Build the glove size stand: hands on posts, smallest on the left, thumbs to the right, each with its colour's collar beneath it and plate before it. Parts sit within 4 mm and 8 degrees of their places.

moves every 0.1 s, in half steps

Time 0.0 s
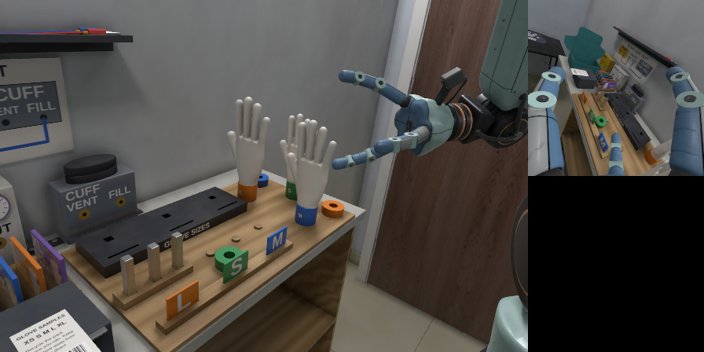C524 R535535380403507477477502597142t500418647i571541647m429541647e575455354

Rt500501500i499500500m501500500
R493502499503500496500t500512500i490494500m510494500
R484506500505498493500
R476510497509496491500t500511499i491495499m509495499
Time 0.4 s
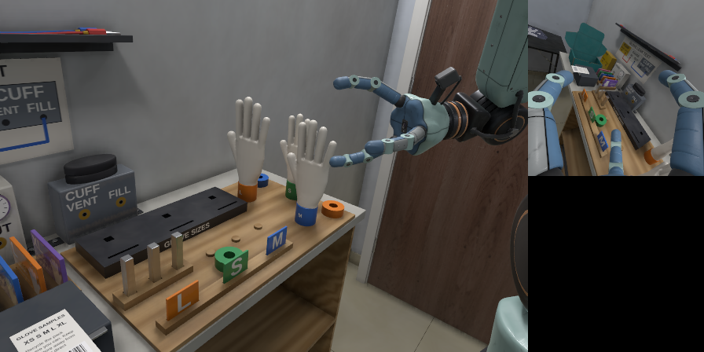C524 R533536380403511476476500597125t500429647i561535647m439535647e574454353

R469514497509496488500t500507499i491495499m509495499
R467516498510496485500t500506500i490495500m510495500
R467516498512496484500t500505500i490494500m510494500
R468518495513496486500t500505500i489494500m511494500
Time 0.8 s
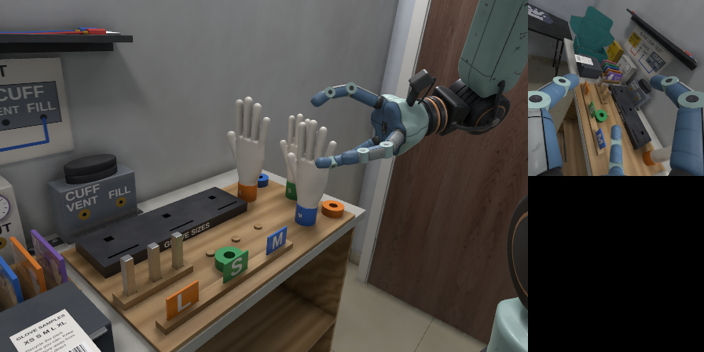C524 R526540379406524475473495596104t500437647i550529647m450529647e569452349

R468518495513496486500t500507500i490494500m510494500
R469518497512496484500t500508500i490494500m510494500
R469518497512496484500t500509500i490494500m510494500
R468520495512496484500t500509500i490494500m510494500
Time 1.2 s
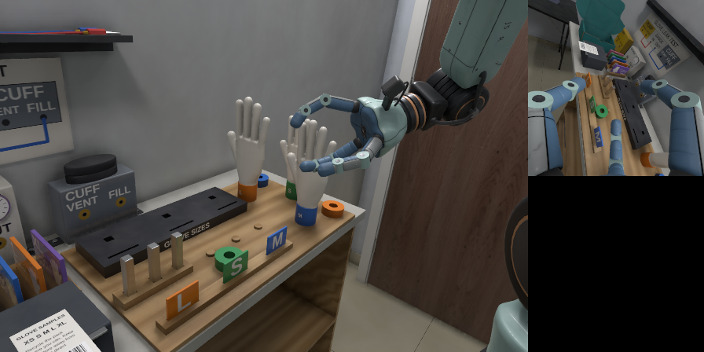C524 R519544378411536474468489594079t500447647i538522647m462522647e565451344

R469520494513496486500t500509500i490494500m510494500
R469518494511496487500t500510500i490494500m510494500
R469518494510496485500t500512500i490494500m510494500
R468520492512496484500t500512500i489494500m511494500
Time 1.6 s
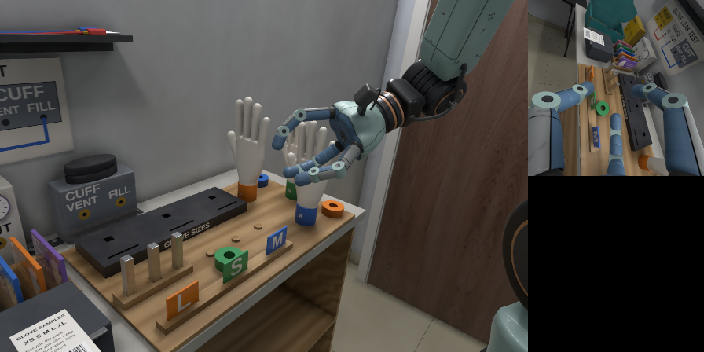C524 R512549377416548474463485592052t500460647i527516647m473516647e562449340

R468522492513496486500t500512500i489494500m511494500
R470522491513496486500t500512500i495497500m505497500
R471522493512496484500t500512500i495497500m505497500
R472522490512496484500t500509500i499499500m501499500
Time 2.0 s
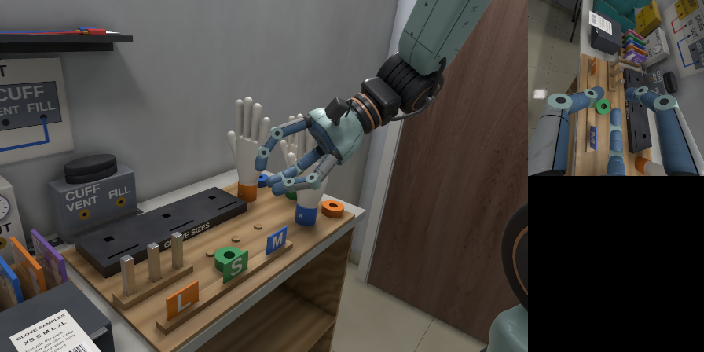C524 R506555375423560477458481589030t500474647i519511647m481511647e560449336

R472522490512496484500t500506498i489493496m511493496
R471522488512496484500t500504500i499499500m501499500
R471522488511496487500t500508497i490494495m510494495
R473522488511496487500t500515494i484491490m516491490
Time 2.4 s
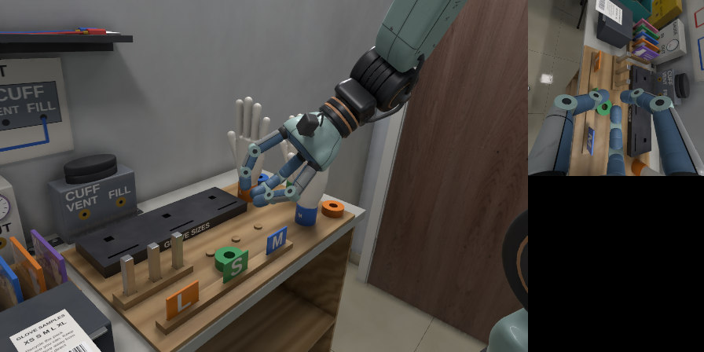C524 R500559373430569479453478586018t500480646i514508645m486508645e558448332

R473522488512496484500t500500501i504502501m496502501
R472522486512496484500
R474524485513494486500t500492504
R474524485511494487500
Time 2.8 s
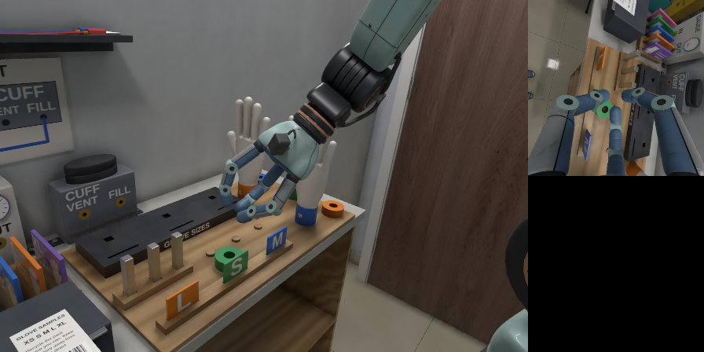C524 R494565370440579484446476581021t500481646i516509646m484509646e557448330

R474522485510496485500
R474522482512496484500
R476522481513496486500
R475522479511496487500
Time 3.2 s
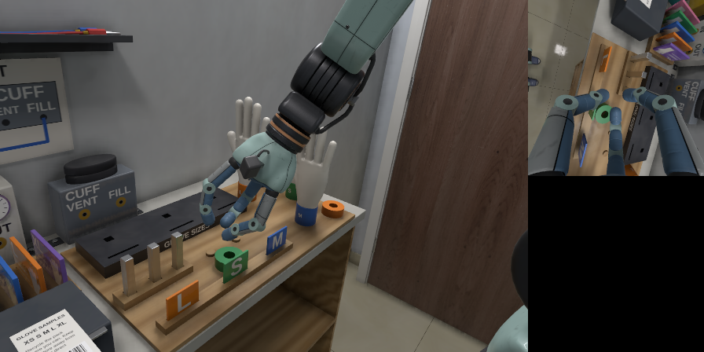C524 R489570366449585489442475577023t500480647i517509646m483509646e554448329

R475522479510496485500
R475522479512496484500
R474520478512496484500
R476520477510496485500
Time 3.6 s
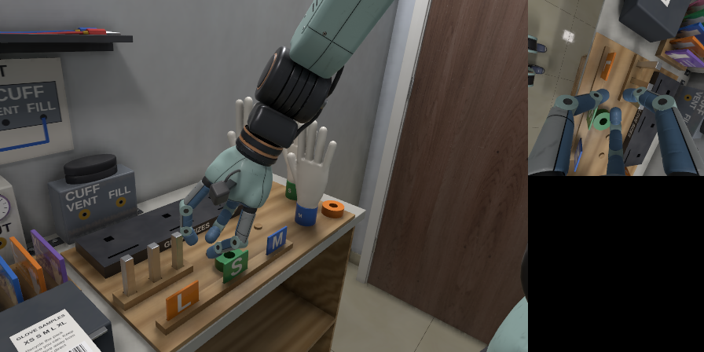C524 R483576361461592496435475572023t500480647i517509646m483509646e551449329

R478520476510496485500
R478518476513496486500
R477518474513494486500
R478518476510496485500
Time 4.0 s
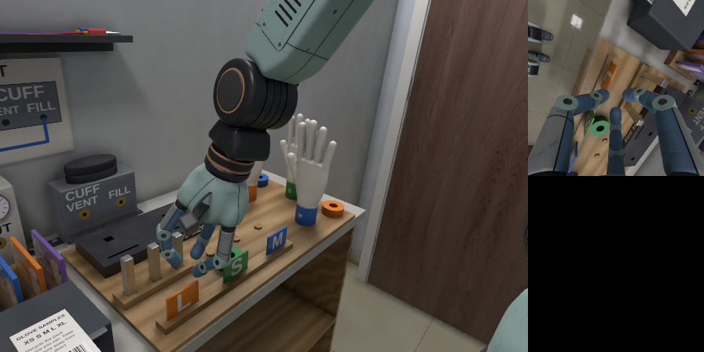C524 R478580356471596504430476567023t500480647i517509646m483509646e545450329

R481516481509498488500
R485518485508498489500
R490516490507498492500
R495510496506498494500
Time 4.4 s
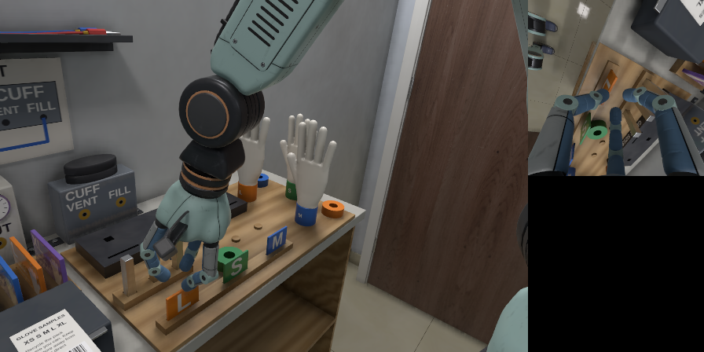C524 R475583353478597509427478565023t500480647i517509646m483509646e539453329

R499504498
hold
hold
R500502500499500498500
R500512500495500491500
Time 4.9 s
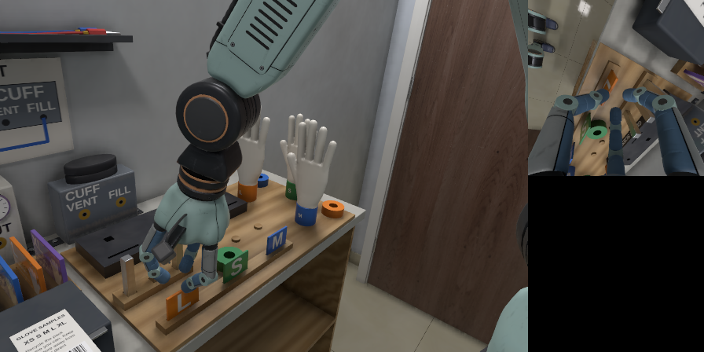C524 R475584353479597509427478564023t500480647i517509646m483509646e538453329

R500522500493498483500t500505500i496499500m504499500
R500530500489498476500
R498532501488498474500t500505500i496498500m504498500
R498532501491498480500t500501500i500499500m500499500
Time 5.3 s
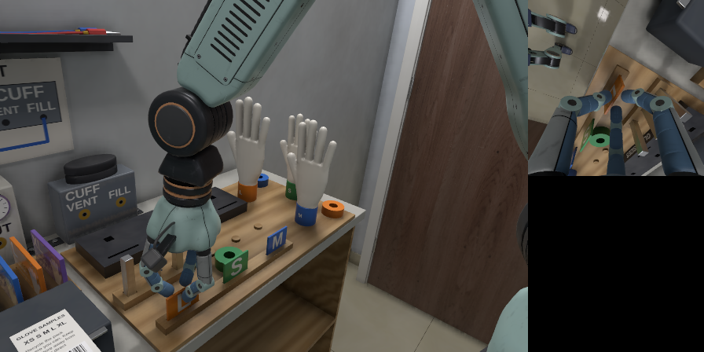C524 R476590353495600502423495564016t500485647i514508646m486508646e530458332

R500530500496498489500t500504498i495497498m505497498
R500518500499500494500t500501500i498499500m502499500
R500506500499500498500t500505498i494497497m506497497
Rt500509496i489494494m511494494
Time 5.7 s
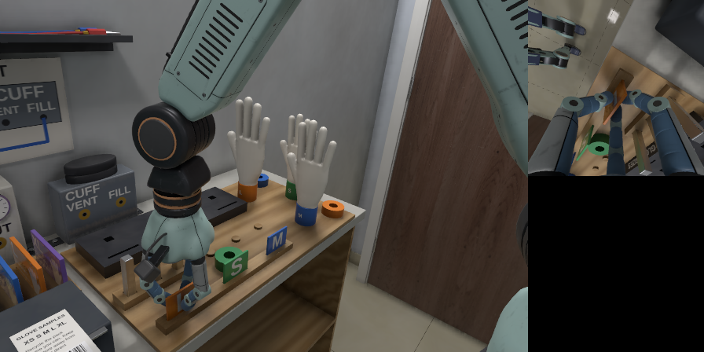C524 R476594353501600500423501564009t500488646i511507645m489507645e525461334

Rt500514493i484491490m516491490
Ri488492492m513492492
Rt500513493m510492493
R498496501i491492494m509492494
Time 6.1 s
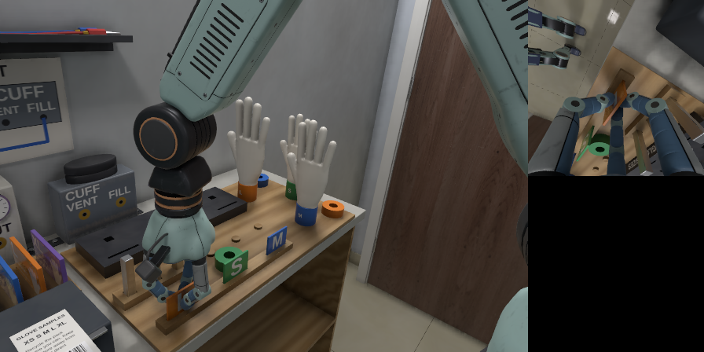C524 R476594353501600500423501564001t500490645i506505643m494505643e525461334

R498490501
R500476500
R502460504
R504450525504502500500
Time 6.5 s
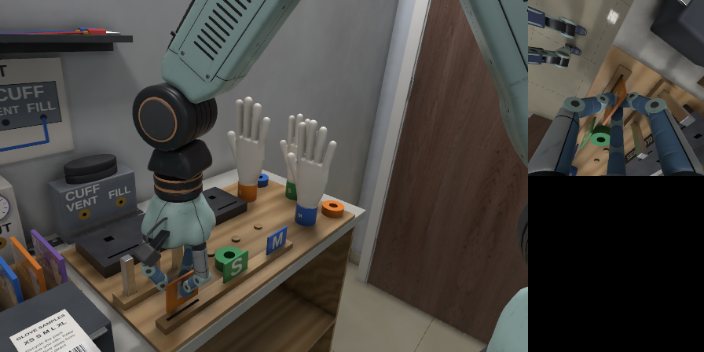C524 R476587354501600500423500564001t500490645i506505643m494505643e528459333

R507448551506502499500t500512494i489492492m511492492
R509458575506502499500
R511472587507502501500
R510480595509500500500
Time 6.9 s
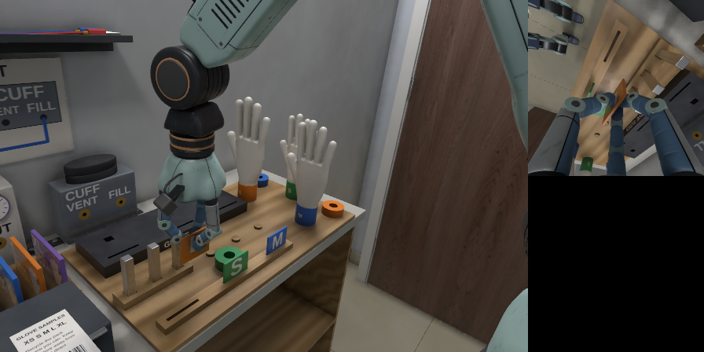C524 R478579371500600505424497565001t500490645i506505643m494505643e534457335

R511486596509500500500
R512490598509502500500
R512492598509502500500
R512492598509502500500
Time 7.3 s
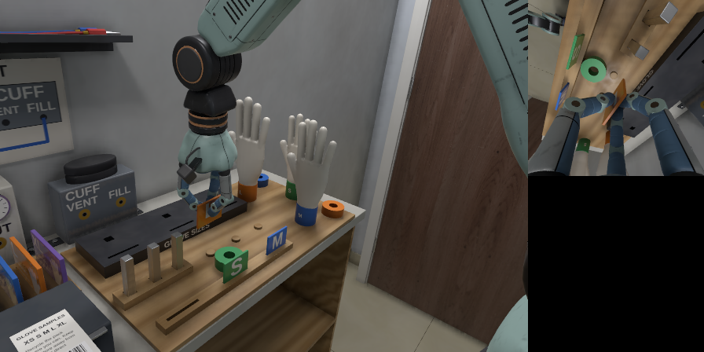C524 R481577393501599511424493565001t500490645i506505643m494505643e534459342

R514496597509502500500
R512498598511502499500
R512502598511502499500
R511508596509500500500
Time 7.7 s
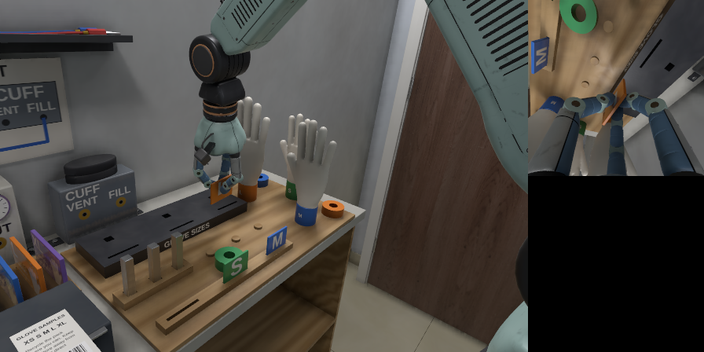C524 R483577415501599517425490566001t500490645i506505643m494505643e532464350

R511516592509500500500
R509530566507502501500
R504538541507502501500
R502526520
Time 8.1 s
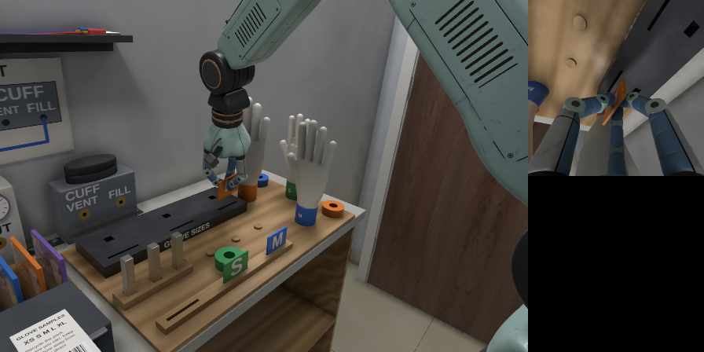C524 R485584428502598521426487566001t500490645i506505643m494505643e530470359

hold
hold
hold
R501510497
